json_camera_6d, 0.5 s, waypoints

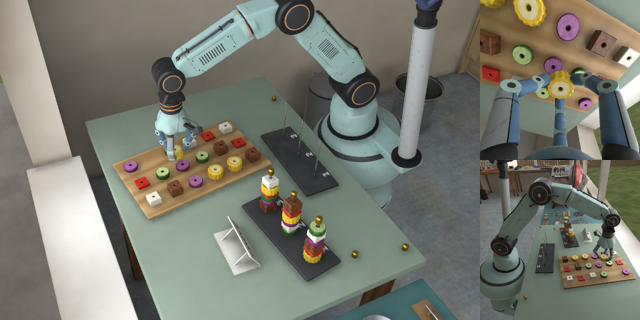R -185 -29 1434, -2 73 69, -90 28 -32, 38, tips 0 -26 146, 23 14 146, -24 14 146. Base. Camera 1054, 2 -73 -69
{"arm": {"position": [-0.185, -0.029, 1.434], "rotation": [0.429, 0.627, -0.650, -0.903, 0.282, -0.324], "gripper": 0.038, "thumb": [0.000, -0.026, 0.146], "index": [0.023, 0.014, 0.146], "middle": [-0.024, 0.014, 0.146]}, "base": [0.000, 0.000, 0.000]}

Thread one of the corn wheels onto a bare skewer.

{"arm": {"position": [-0.061, -0.047, 1.404], "rotation": [0.429, 0.625, -0.652, -0.903, 0.288, -0.318], "gripper": 0.023, "thumb": [0.000, -0.017, 0.142], "index": [0.011, 0.007, 0.140], "middle": [-0.011, 0.007, 0.140]}, "base": [0.000, 0.000, 0.000]}
